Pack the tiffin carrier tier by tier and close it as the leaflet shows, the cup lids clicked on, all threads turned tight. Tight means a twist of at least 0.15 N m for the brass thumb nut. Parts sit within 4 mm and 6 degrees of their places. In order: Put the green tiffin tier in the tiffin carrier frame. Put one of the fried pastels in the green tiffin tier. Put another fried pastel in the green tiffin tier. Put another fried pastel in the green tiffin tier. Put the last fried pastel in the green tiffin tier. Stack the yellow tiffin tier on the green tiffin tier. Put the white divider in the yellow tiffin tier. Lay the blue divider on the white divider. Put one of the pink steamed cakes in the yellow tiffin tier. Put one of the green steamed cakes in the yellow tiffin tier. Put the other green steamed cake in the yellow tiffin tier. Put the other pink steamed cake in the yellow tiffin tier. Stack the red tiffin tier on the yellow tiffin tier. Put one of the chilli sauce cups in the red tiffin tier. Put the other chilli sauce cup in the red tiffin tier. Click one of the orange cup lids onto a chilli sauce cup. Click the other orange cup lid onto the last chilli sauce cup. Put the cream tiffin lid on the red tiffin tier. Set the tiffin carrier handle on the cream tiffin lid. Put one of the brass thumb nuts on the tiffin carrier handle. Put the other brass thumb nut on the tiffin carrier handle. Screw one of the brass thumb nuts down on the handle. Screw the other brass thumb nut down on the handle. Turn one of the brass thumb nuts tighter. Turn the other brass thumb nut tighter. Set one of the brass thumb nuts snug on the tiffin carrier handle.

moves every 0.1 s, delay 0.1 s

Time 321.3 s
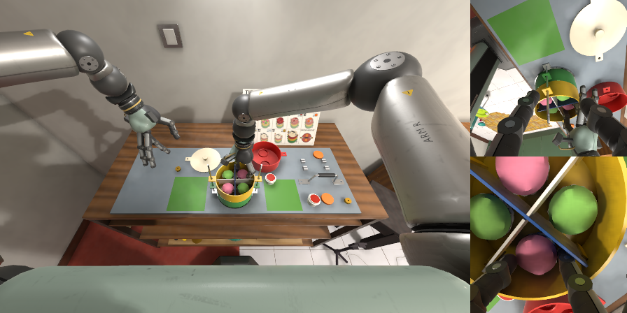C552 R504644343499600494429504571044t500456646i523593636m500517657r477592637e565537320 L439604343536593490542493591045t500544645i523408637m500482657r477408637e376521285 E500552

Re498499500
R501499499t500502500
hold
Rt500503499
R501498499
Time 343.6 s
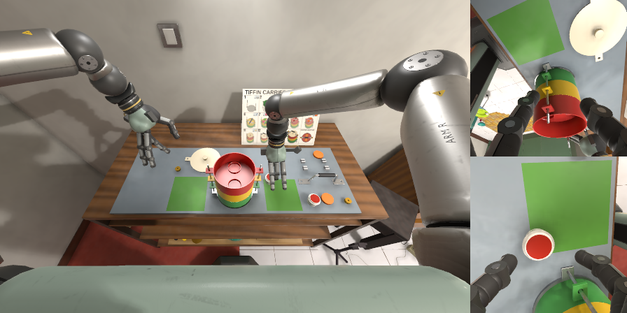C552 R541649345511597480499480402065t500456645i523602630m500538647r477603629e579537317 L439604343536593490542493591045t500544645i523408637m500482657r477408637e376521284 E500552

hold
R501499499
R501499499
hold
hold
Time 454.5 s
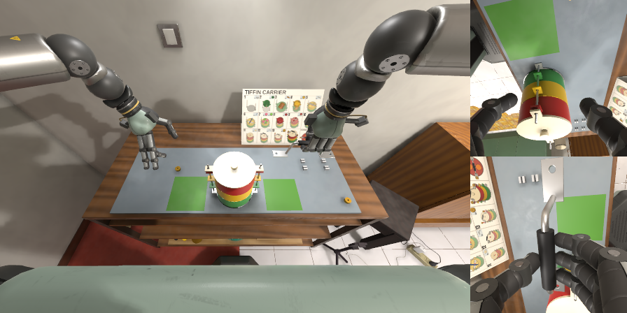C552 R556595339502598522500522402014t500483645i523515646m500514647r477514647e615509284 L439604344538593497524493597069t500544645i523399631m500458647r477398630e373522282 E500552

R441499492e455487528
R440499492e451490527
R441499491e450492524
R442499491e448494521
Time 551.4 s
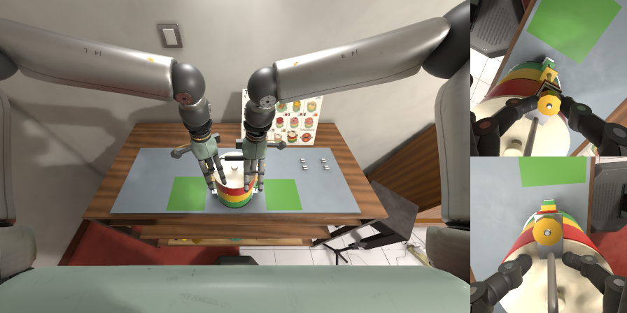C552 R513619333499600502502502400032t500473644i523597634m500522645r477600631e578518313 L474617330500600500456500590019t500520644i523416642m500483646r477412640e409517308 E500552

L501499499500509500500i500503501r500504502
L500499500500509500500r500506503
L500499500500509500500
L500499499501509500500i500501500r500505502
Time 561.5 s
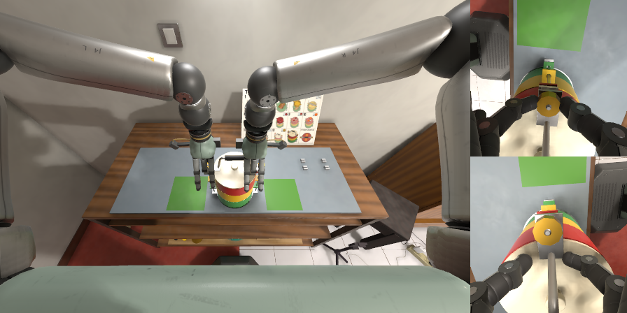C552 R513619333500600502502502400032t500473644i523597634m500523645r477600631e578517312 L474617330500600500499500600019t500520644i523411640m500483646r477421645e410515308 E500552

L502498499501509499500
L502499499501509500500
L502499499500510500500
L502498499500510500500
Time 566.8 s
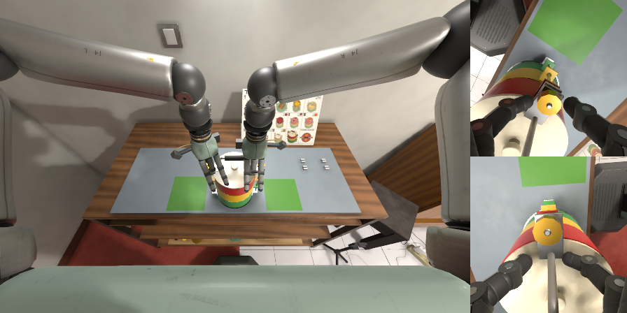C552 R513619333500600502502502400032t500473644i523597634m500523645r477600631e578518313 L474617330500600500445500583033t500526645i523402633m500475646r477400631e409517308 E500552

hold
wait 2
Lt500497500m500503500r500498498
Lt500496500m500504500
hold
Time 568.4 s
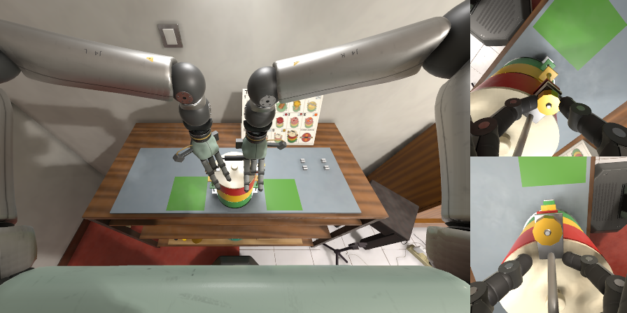C552 R513619333500600502502502400032t500473644i523597634m500523645r477600631e578518313 L474617330500600500438500578020t500520644i523404635m500482646r477408638e409518308 E500552

L500499499500509500500
L501500500500509500500
L501499500500509500500i500505503r500497498
L500499499500509500500
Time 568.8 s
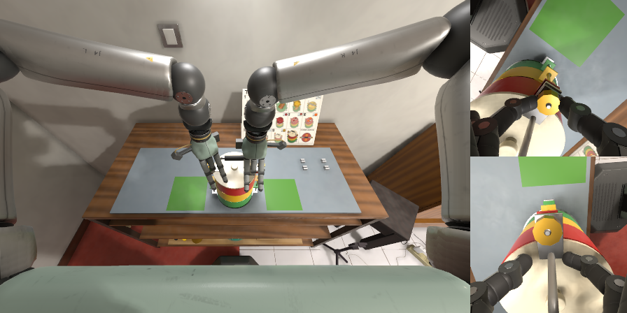C552 R513619333500600502502502400032t500473644i523597634m500523645r477600631e578518313 L474617330500600500448500586020t500519644i523411639m500482646r477415642e409518308 E500552

L500500499500509500500i500505503
L501499500500509500500
L501499500500510500500e503496499
L500499499501509500500i500502501
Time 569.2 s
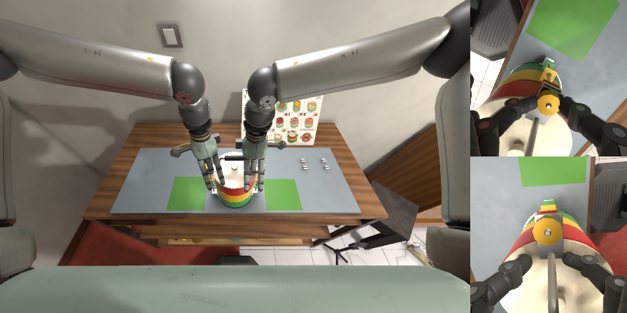C552 R513619333500600502502502400032t500473644i523597634m500523645r477600631e578518313 L474617330500600500460500592020t500520644i523415642m500482646r477414642e409518308 E500552

L500499499501509500500
L501500500500509500500
L501499500500509500500i500502501
L500499499500509500500
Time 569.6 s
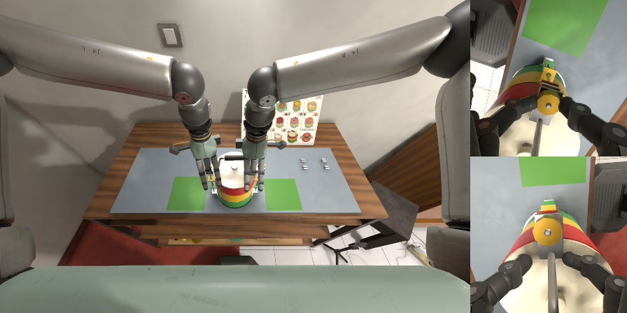C552 R513619333500600502502502400032t500473644i523597634m500523645r477600631e578517312 L474617330500600500474500596020t500519644i523417643m500482646r477414642e409516308 E500552

L500499499500509500500
L501499500500509500500
L501499500500509500500
L500499499500509500500
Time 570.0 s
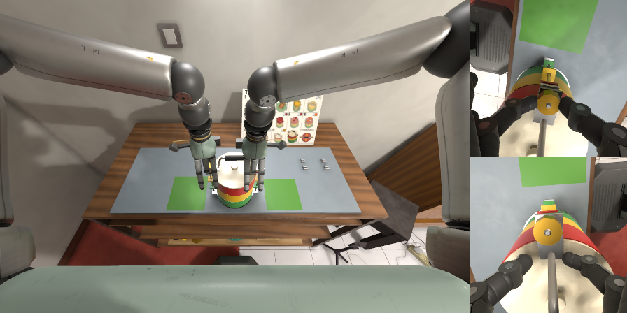C552 R513619333500600502502502400032t500473644i523597634m500523645r477600631e578517312 L474617330500600500487500599020t500519644i523418644m500482646r477414642e410516308 E500552

L500499499500509500500
L501499500500509500500
L501499500501509500500
L501499499501509500500
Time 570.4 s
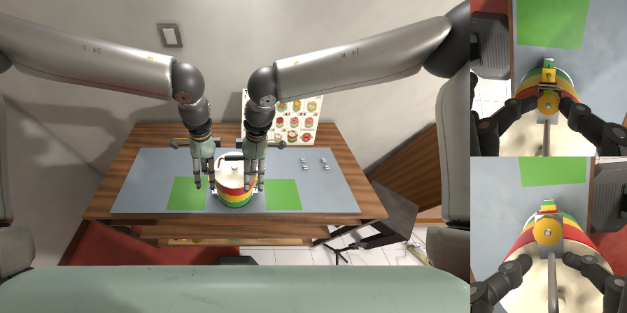C552 R513619333500600502502502400032t500473644i523597634m500523645r477600631e578517312 L474617330500600499500500600020t500519644i523418644m500482646r477414642e410515307 E500552

L500499499500509500500
L500499499500509500500e503496499
L501499499500509500500
L501499499500509500500
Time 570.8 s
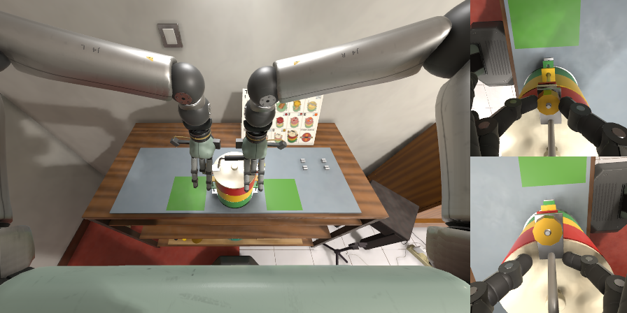C552 R513619333500600502502502400032t500473643i523597634m500523645r477600631e578517312 L474617330500600500514500599020t500519644i523418644m500482646r477414642e410514307 E500552

L500499500500509500500
L500499499500509500500
L501499499500509500500
L501499499500509500500
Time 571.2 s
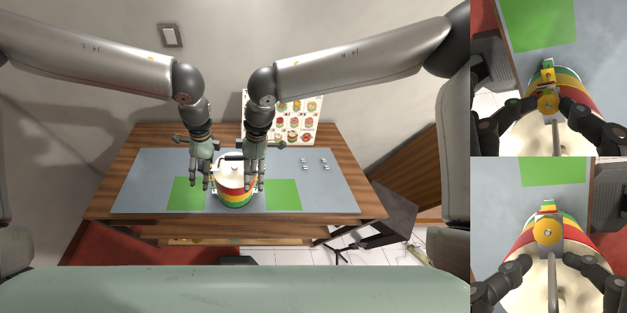C552 R513619333500600502502502400032t500473644i523597634m500523645r477600631e578517312 L474617330500600500527500596020t500519644i523418644m500482646r477414642e410514307 E500552

L500499499500509500500
L500499499500509500500
L501499499500509500500
L501499499500509500500
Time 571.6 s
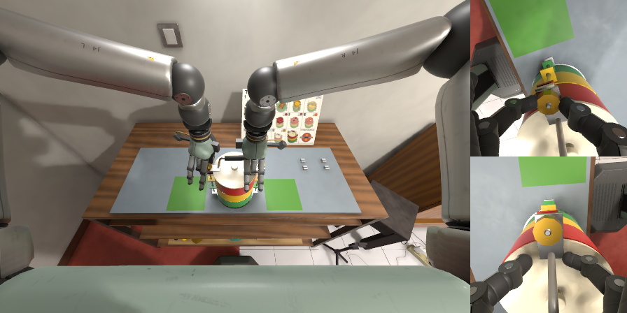C552 R513619333500600502502502400032t500473643i523597634m500523645r477600631e578517312 L474617330500600500540500592020t500519644i523418644m500482646r477413642e411513307 E500552

L500499499500510500500
L500499499500510500500
L500499499500509500500
L500499499501509500500
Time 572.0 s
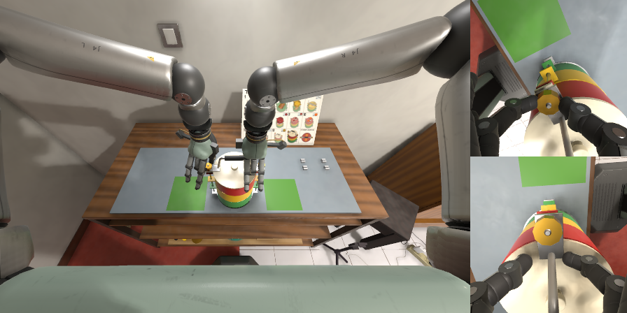C552 R513619333500600502502502400032t500473643i523597634m500523645r477600631e578517312 L474617330500600500553500585020t500519644i523418644m500482646r477413642e411513307 E500552

L500499499501509500500
L501499499500509500500
L501499500500509500500e504496499
L500499500500507500500
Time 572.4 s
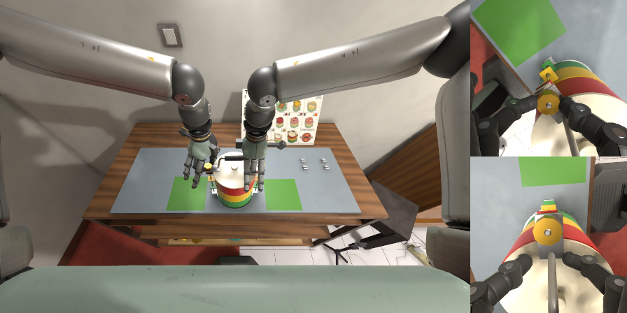C552 R513619333500600502502502400032t500473643i523597634m500523645r477600631e578517312 L474617330500600500564500577020t500519644i523418644m500482646r477413642e411512306 E500552

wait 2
Lt500480492i500501500m500530485r500499499
Lt500493498m500511497r500499500
Lt500501500i500499500m500500501
Li500499500m500499500r500499499
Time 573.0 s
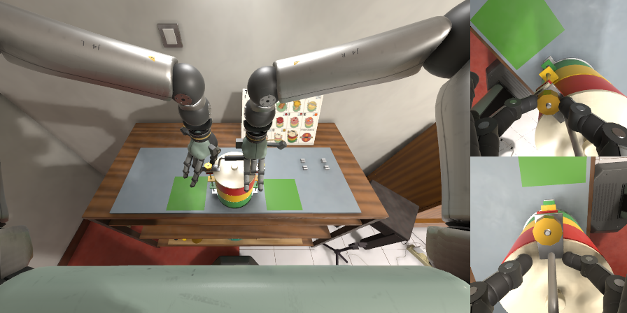C552 R513619333500600502502502400032t500473644i523597634m500523645r477600631e578517313 L474617330500600500568500573020t500520644i523419644m500482646r477414642e412511306 E500552

Lt500500499
Lt500500499m500500499r500501501
Lt500502499m500498499r500502502
Lt500503500r500502501
Lr500499500
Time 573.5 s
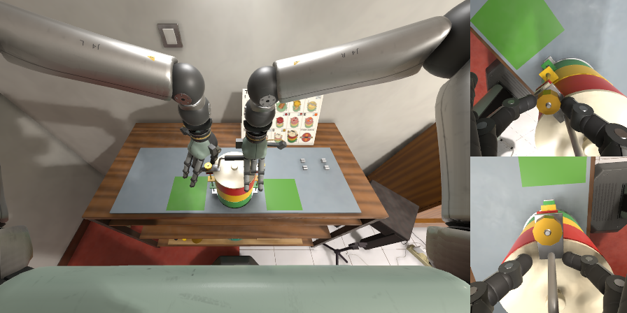C552 R513619333500600502502502400032t500473644i523597634m500523645r477600631e578517313 L474617331500600500568500573026t500523644i523418644m500479646r477415642e412511306 E500552

Li500494497m500498500r500493496
Li500489493m500498501r500488492
L501500499500497500500t500502501i500486490r500488491
L501500499500493500500i500491493
L500500499500484500500i500491494m500499500r500493494
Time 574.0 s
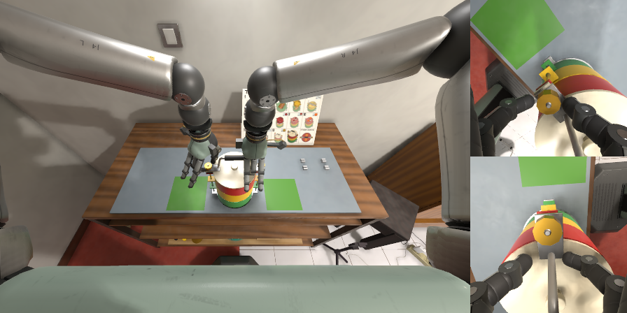C552 R513619333500600502502502400032t500473644i523597634m500523645r477600631e578517313 L474617330500600500567500574031t500525644i523410640m500476646r477406636e412511306 E500552

L500500500500473500500r500493494
L501500500500460500500i500495496r500493494
L501500499500450500500i500493494r500496496e498508504
L501500499500445500500r500498498
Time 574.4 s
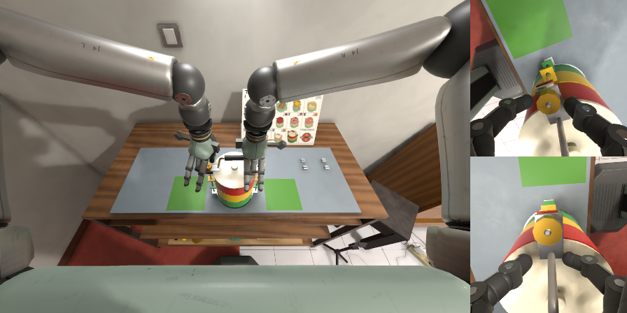C552 R513619333500600502502502400032t500473644i523597634m500523645r477600631e578517313 L474617330500600500533500594033t500526645i523403634m500476646r477400631e411514307 E500552

L500500499500444500500r500499499
L500500500500443500500e497509503
L500500499500447500500
L501500499500468500500
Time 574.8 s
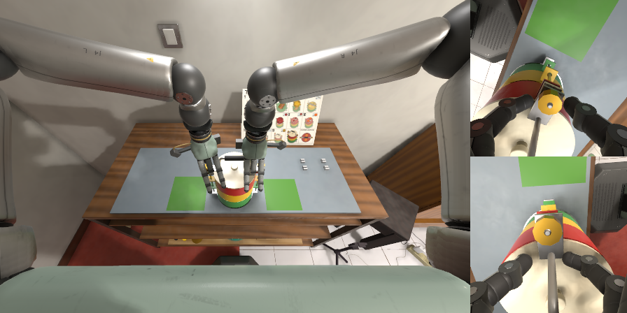C552 R513619333500600502502502400032t500473644i523597634m500523645r477600631e578518313 L474617330500600500452500588033t500526645i523398630m500475646r477397629e409518308 E500552

L500500499500488500500
hold
hold
Lt500498500m500501500
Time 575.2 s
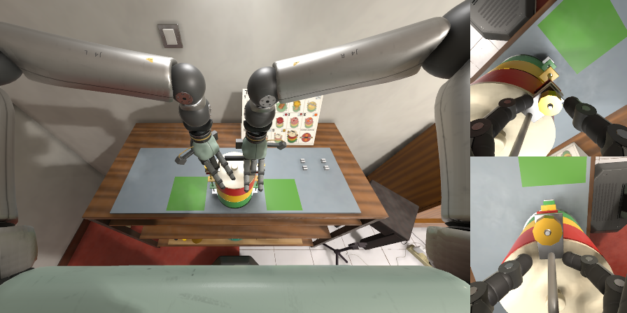C552 R513619333500600502502502400032t500473644i523597634m500523645r477600631e578518313 L474617330500600500429500570033t500526645i523398629m500475646r477397629e408519309 E500552

Lt500495500m500505500
hold
Lt500495500m500505500
Lt500501500m500505500
Lt500501500m500505500
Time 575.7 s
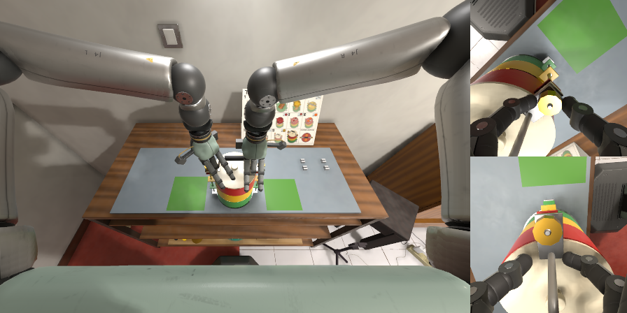C552 R513619333500600502502502400032t500473644i523597634m500523645r477600631e578518313 L474617330500600500429500571024t500523645i523398629m500480646r477397629e408519309 E500552

Lm500505500
Lt500493498i500501501m500507497r500501501
Lt500481494i500504503m500522490r500504504
Lt500472488i500506505m500535480r500506505
L500500500500501500500t500471486i500506505m500537477r500507505
L501500500500504500500i500506505m500538477r500508506
